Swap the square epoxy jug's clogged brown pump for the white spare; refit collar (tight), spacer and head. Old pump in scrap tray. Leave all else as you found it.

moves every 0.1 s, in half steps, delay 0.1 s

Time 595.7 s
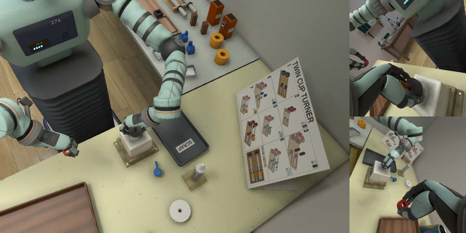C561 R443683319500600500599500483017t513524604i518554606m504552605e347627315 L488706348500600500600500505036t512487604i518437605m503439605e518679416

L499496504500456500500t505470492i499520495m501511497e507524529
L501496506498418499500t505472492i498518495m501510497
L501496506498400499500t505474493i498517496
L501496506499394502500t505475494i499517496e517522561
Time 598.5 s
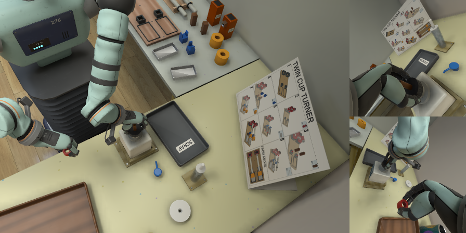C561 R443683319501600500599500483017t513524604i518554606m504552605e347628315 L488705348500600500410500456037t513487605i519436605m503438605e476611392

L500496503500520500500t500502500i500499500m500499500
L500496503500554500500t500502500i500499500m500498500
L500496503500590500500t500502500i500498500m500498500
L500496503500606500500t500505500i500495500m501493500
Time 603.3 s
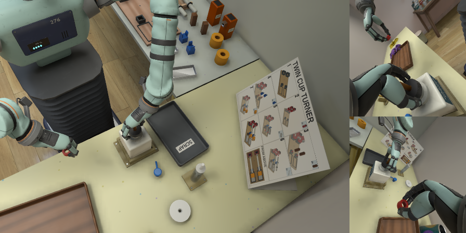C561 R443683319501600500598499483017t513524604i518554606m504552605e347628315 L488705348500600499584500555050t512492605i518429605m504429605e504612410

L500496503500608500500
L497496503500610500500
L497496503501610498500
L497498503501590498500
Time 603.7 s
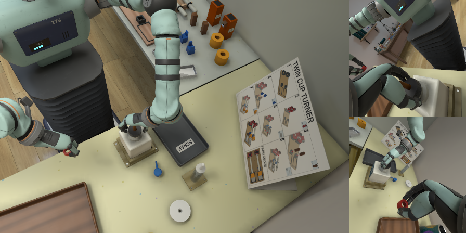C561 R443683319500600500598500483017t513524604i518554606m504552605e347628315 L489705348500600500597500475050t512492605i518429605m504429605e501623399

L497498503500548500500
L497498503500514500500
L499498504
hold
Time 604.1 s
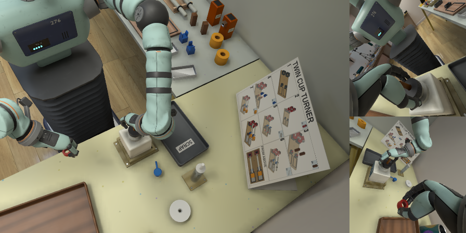C561 R443683319501600500599500483017t513524604i518554606m504552605e347628315 L488705348500600500584500445050t512492605i518429605m504429605e498626396

Lt500496500i500504500m500505500
Li500505500
Lt500496500m500505500
Lt500496500i500505500m500505500
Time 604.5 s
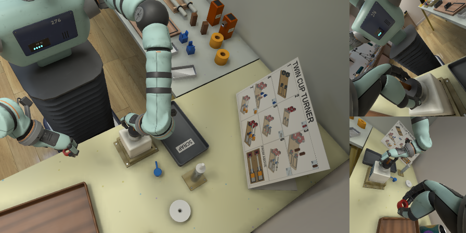C561 R443683319500600500599500483017t513524604i518554606m504552605e347628315 L489705348500600500584500446043t512489605i518433605m504433606e498626396

Lt500496500i500505500m500505500
Lt500501500i500501500m500501500
Lt501493499i500504499m500502499
Lt501484497i499509498m500505498
Lt502477495i499514497m500507498
Lm500507498
L499496504500484500500t501478495i500515497m500509498
L497496503500442500500
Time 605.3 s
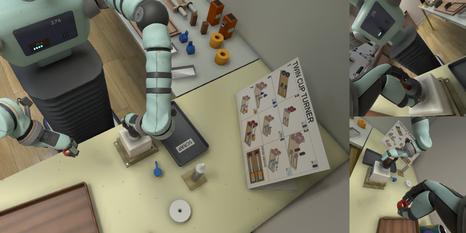C561 R443683319500600500599500483017t513524604i518554606m504552605e347628315 L489705348500600500585500447038t513486604i518436605m503436605e499626397

L497496503499406502500t501483497i500512498m500508498
L499496504499394502500i499511498m500507498
L500496503500392500500t501481496i499512498e517450548
L500496503500392500500t502478495i499513497m500508498
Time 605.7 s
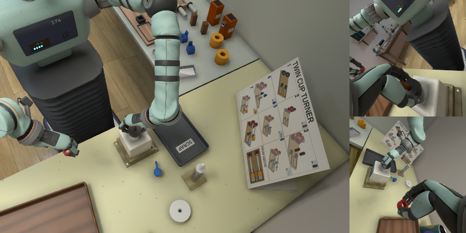C561 R443683319500600500599500483017t513524604i518554606m504552605e347627315 L488705348500600500599500513038t512487604i518436605m503436605e505616407

L500494503500392500500t502477495i499514497m501509498
L502494501497392500500t502478495
L502496501497392500500
L502494501500392500500
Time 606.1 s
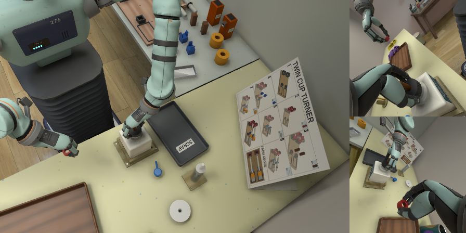C561 R443683319501600500599500483017t513524604i518554606m504552605e347627315 L488705348500600500558500581037t512486604i518436605m504436605e506607416

Rt500510498m499497499 L500494500500394500500e528512523
L499496502498394499500e550548518
L501496506500392500500
L502496504500392500500
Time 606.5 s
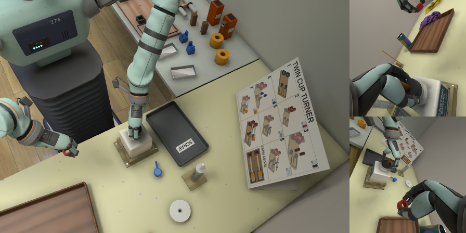C561 R443683319500600500598500483017t512523605i517554606m503552605e347628315 L488705348500600500481500598037t512486604i518436605m504436606e511612419

Rt501509498i500493498m501498499 L497496503500392500500
Rt501507498i500494498 L497496503498392499500
L500496503498392499500
L500496503500392500500
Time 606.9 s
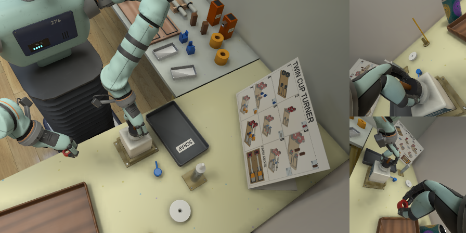C561 R443683318501600500598500483017t512523605i518554605m503552605e347628315 L489704348500600500415500553037t513486604i518436605m504436606e500612406

Rt501508498 L500496503500392500500
L497496503500392500500
L497496503500392500500
L499496504500394500500
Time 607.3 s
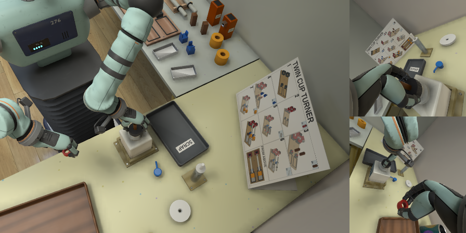C561 R443683319500600500598500483018t512523605i518553605m503552605e347627315 L489704348500600500404500473037t513486604i518436605m504436606e492618395

L499496504500394500500
L499496504500394500500
L500496503500394500500
L500496503500394500500
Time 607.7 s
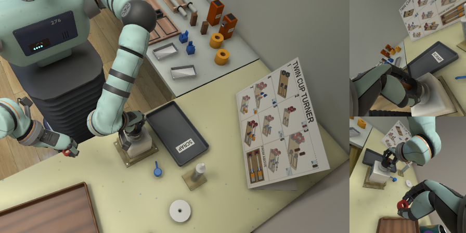C561 R443683319500600500599500483018t512523605i518553605m503552605e347627315 L489704348500600500454500411037t513486604i518436605m504436606e490627391

L499496504500394500500
L499496504500394500500
L499496504500394500500t501480496i499513498m500508498
Rt502508498 L501494506498394499500t501485497i499510498m500507498
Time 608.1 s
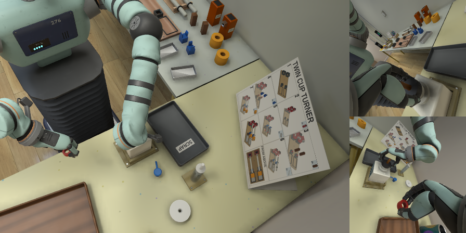C561 R443683319501600500599500483018t512523605i518553605m503552605e347627315 L488704348500600500533500406037t513486604i518436605m504436606e499635393

L499494504498392499500
L499494504500392500500t501482497i499512498m500508498
L500494503499392502500t501480496i499513498
L500492503499392502500t501477495i499514497m500509497
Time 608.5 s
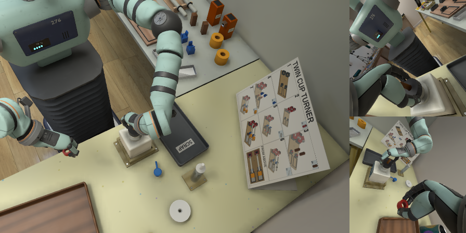C561 R443683319501600500599500483018t513523604i518554605m503552605e347628315 L488704348501600500591500459038t513487604i518436605m504436605e515638407

L500492503499392502500i499515497
L500492503498392499500
L500492503498392499500t502478495
L499490502498392499500
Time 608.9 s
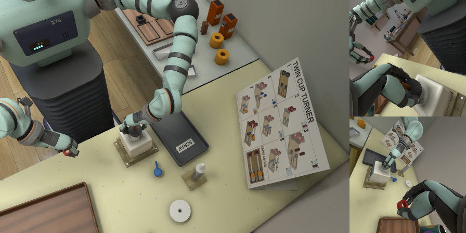C561 R443683319500600500599500483018t513523604i518554605m503552605e347628315 L489704348501600501592499539037t512486604i518436605m504436605e524634424

L497490503497410500500e485424524
L497490503496452502500
L497490503
hold
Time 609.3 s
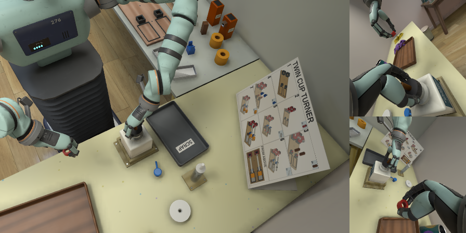C561 R443683319500600500599500483018t513523604i518554605m503552605e347627315 L488704348499600500560501580037t512486605i518436605m504436605e522624427

hold
Le492490494
L497492503e482474485
Le474464481
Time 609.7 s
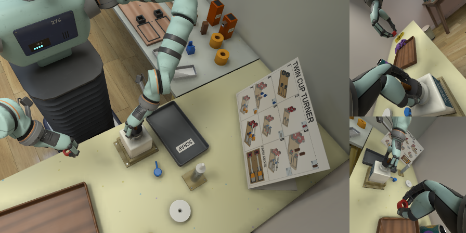C561 R444683319500600500599500483018t513523604i518554605m503552605e347628315 L489704348499600500560501580037t512486605i518436605m504436605e520621426

Le468462476
Le470468477
Le471470481
Le470474477
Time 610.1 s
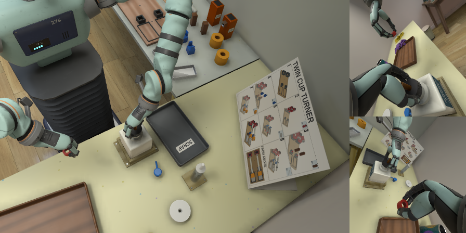C561 R443683319500600500599500483018t513523604i518554605m503552605e347627315 L488704348500600500560501580037t512486605i518436605m504436605e514614422

Le468474479
Le467476477
Le464474478
L497492503500498500500e462476476
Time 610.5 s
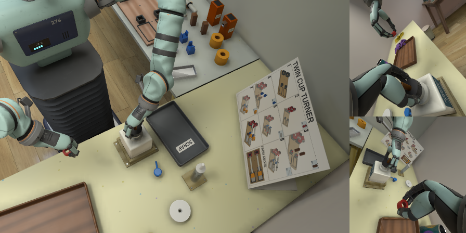C561 R443683319500600500599500483018t513523604i518554605m503552605e347627315 L489704348500600500560500580037t512486605i518436605m504436605e507608417

L499492502500468500500e475478492
L499490502500428500500
L499490504500406500500
L499492504500400500500
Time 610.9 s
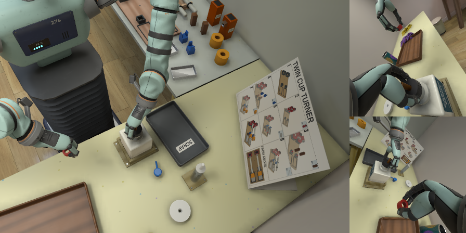C561 R443683319500600500599500483018t513523604i518554605m503552605e347627315 L488703348500600500529500596037t512486605i518436605m504436605e505605418

L499492504500398500500e508514494
L499492502498398499500e505524478
L497492503500398500500e479514459
L497492503500400500500e441492443
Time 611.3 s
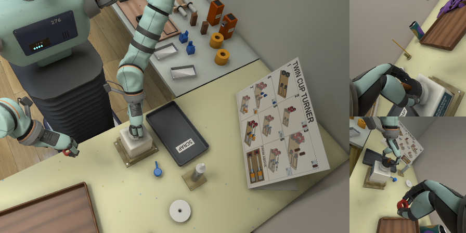C561 R443683319500600500598500483018t513523604i518554605m503552605e347627315 L489703348500600500454500589037t512486605i518436605m504436605e505608414

L496492502498400499500e416484435
L497492503498398499500e408490436
L497492503498398499500
L499492502500398500500
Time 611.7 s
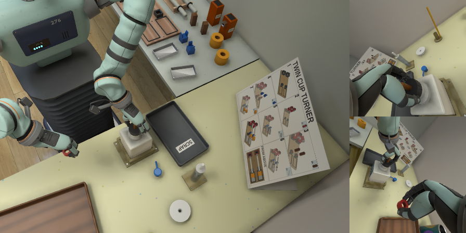C561 R443683319500600500598500483018t513523604i518554605m503552605e347627315 L489703348500600500405500532037t513486605i518436605m504436605e487605401

L499492502500398500500
L500492503500400500500
L497492503500430500500
L496492505500472500500
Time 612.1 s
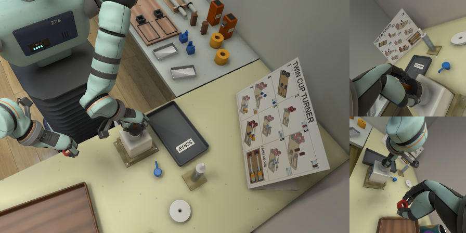C561 R443683318500600500599500483018t513523604i518554605m503552605e347627315 L489703348500600500408500460037t513486605i518436606m504436605e476610393

hold
hold
L500492503500502500500t501480496i500513497m500508498
L500492503500506500500t501491499i500506499m500504499
